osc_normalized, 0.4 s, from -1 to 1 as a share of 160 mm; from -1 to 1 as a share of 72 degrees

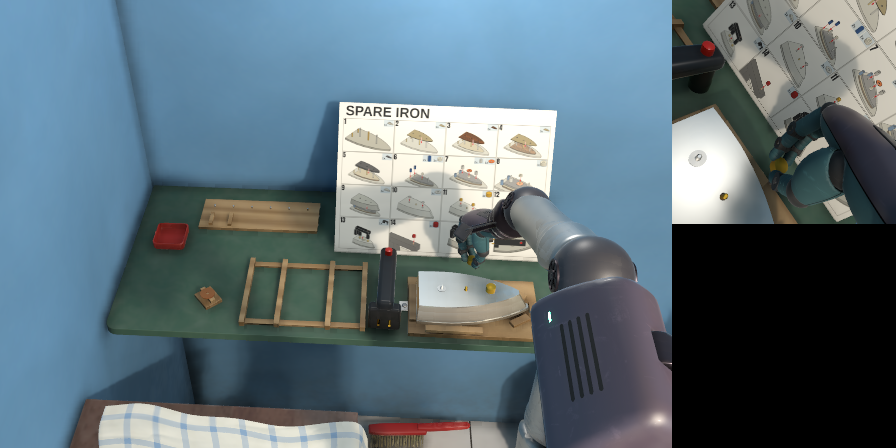R 455 -288 930, -1 0 -100, 94 -33 -1, 9, tips 14 34 124, 24 56 125, 6 59 125, -10 44 56, -22 42 51. Base. Camera -202 623 2014, 56 -48 -67, -66 -75 0

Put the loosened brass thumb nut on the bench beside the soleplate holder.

[0.009, -0.097, -0.043, 0.007, 0.000, -0.367, 1.00, 0.000, 0.000, 0.000, 0.000, 0.000, 0.000, 0.000, 0.000, 0.000, 0.000, 0.000, 0.000, 0.000, 0.000, 0.000, 0.000, 0.000, 0.000]
